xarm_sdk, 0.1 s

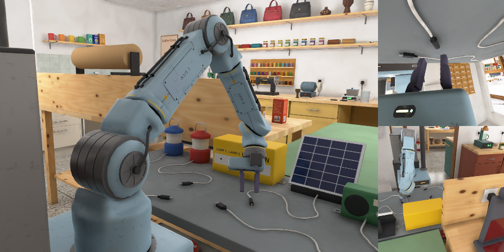R 487 -87 47, -45 -28 -85, 55 -84 -2, 30. Base. Camera -252 -448 379, 76 63 -18, 64 -77 2
arm.set_servo_cartesian([486.8, -86.7, 47.2, -178.9, 32.0, 33.9])
arm.set_gripper_position(353)
base.move(0.0, 0.0, 0.0)

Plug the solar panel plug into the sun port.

arm.set_servo_cartesian([487.3, -87.7, 40.2, -178.9, 32.0, 33.9])
